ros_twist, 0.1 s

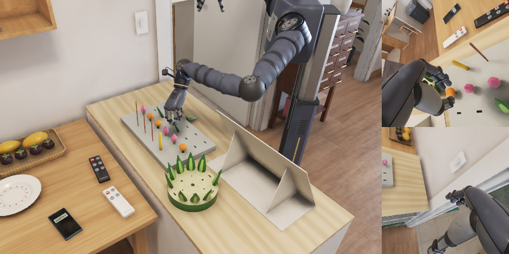R 402 -181 456, 0 0 -100, 100 0 0, 96, tips 15 -12 123, 21 106 124, 4 106 125, -13 107 122, -28 104 102. L 528 378 161, -20 1 -98, -54 -84 11, 20, tips 15 -30 124, 24 -64 125, 6 -64 125, -10 -40 66, -21 -39 60. Base. Camera 412 1485 959, 4 -80 -60, -100 -6 2

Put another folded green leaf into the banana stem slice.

right_twist: {linear: {x: 0.000, y: 0.000, z: 0.000}, angular: {x: 0.00, y: 0.00, z: 0.00}}
right_gripper: {position: 0.096}
right_thumb: {thumb_x: 0.000, thumb_y: 0.000, thumb_z: 0.000}
right_index: {index_x: 0.000, index_y: 0.000, index_z: 0.000}
right_middle: {middle_x: 0.000, middle_y: 0.000, middle_z: 0.000}
right_ring: {ring_x: 0.000, ring_y: 0.000, ring_z: 0.000}
right_little: {little_x: 0.000, little_y: 0.000, little_z: 0.000}
left_twist: {linear: {x: 0.079, y: -0.175, z: -0.057}, angular: {x: -0.02, y: 0.00, z: -0.77}}
left_gripper: {position: 0.020}
left_thumb: {thumb_x: 0.000, thumb_y: 0.000, thumb_z: 0.000}
left_index: {index_x: 0.000, index_y: 0.000, index_z: 0.000}
left_middle: {middle_x: 0.000, middle_y: 0.000, middle_z: 0.000}
left_ring: {ring_x: 0.000, ring_y: 0.000, ring_z: 0.000}
left_little: {little_x: 0.000, little_y: 0.000, little_z: 0.000}
cmd_vel: {linear: {x: 0.000, y: 0.000}, angular: {z: 0.00}}
